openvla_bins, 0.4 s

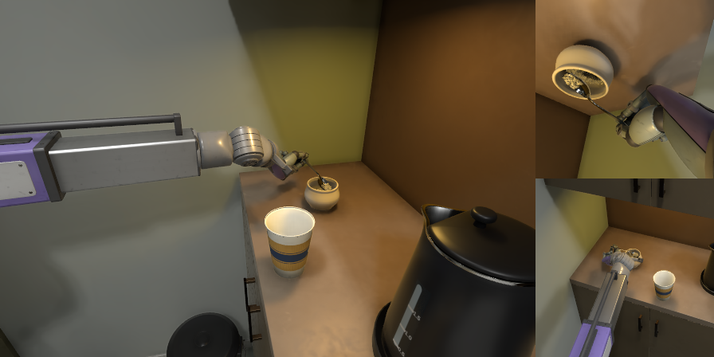R 96 -54 788, 78 -35 52, -21 65 73, 0, tips 15 40 122, 24 51 120, 6 52 123, -8 29 64, -17 31 56. Camera 422, -2 -89 -46

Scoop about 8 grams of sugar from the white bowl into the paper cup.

125 136 142 89 139 107 1 128 128 128 128 128 128 128 128 128 128 128 128 128 128 128
